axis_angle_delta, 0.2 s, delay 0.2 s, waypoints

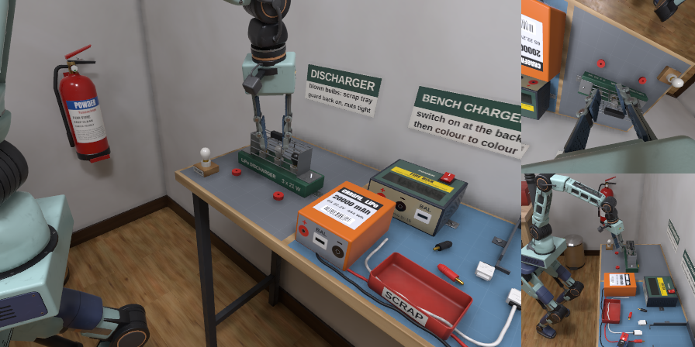R 552 41 144, 18 15 -97, -85 51 -8, 36. Base. Camera 271 -541 417, 34 80 -49, 92 -38 3

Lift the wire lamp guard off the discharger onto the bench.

position: 3.4 6.6 1.0; rotation: 0.29 -0.16 -0.94 36.7; gripper: 7.6
base: -0.1 0.0 0.0
